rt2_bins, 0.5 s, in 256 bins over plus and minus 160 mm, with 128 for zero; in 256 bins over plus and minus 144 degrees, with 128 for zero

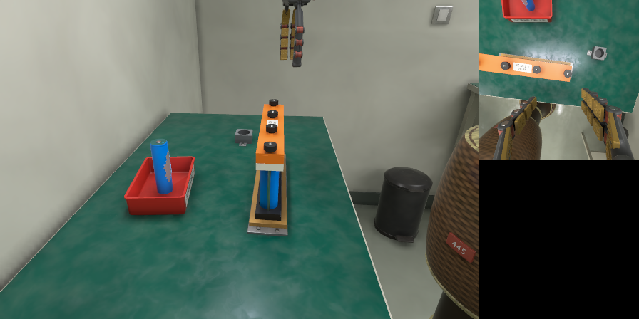R 413 -405 308, -1 0 -100, -17 -99 0, 90. Base. Camera 725 379 444, -19 -87 -45, -98 22 -1

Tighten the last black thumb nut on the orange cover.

1 128 128 128 128 128 128 81 128 128 128
